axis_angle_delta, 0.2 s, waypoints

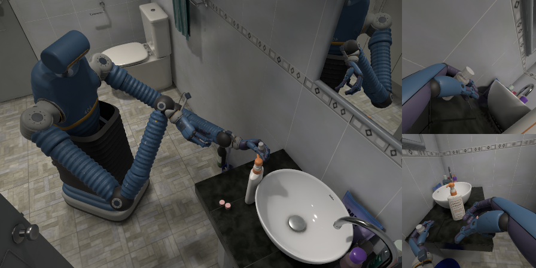R 840 -53 964, 67 36 -65, 50 -86 4, 38, tips 15 15 144, 24 68 142, 7 68 142, -9 31 70. L 1086 22 828, 69 -73 3, -72 -69 -11, 0, tips 14 -37 145, 22 -48 141, 5 -45 141, -10 -46 137. Camera 1135 -853 1867, -26 64 -72, 94 35 -3

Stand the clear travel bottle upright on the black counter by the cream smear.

right position: -0.7 -1.7 0.4; rotation: 0.93 -0.36 -0.04 3.2; gripper: 3.8; index: 0.0 0.0 0.0; middle: 0.0 0.0 0.0; ring: 0.0 0.0 0.0
left position: 3.9 -2.4 0.0; rotation: -0.21 0.90 0.38 8.5; thumb: 0.1 -1.8 -0.3; index: -0.2 0.9 -0.3; middle: 0.1 0.4 -0.2; ring: 0.0 0.2 -0.1
